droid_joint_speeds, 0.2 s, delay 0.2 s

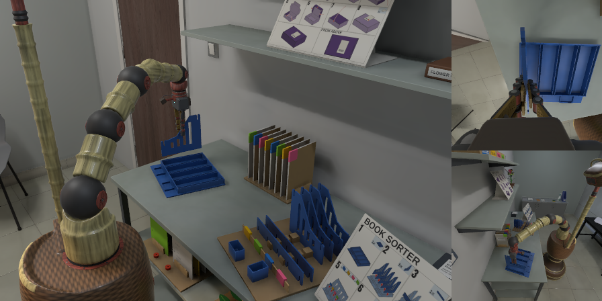R joints -48 47 11 49 0 73 48, 554 591 170, 0 0 -100, 1 -100 0, 3. Torso joints 120. Base. Camera -27 -1064 917, 40 81 -44, 90 -44 -1

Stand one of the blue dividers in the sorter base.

[-0.01, 0.05, 0.01, -0.03, 0.00, -0.03, 0.08, 1.00, 0.000, 0.000, 0.000, 0.00]
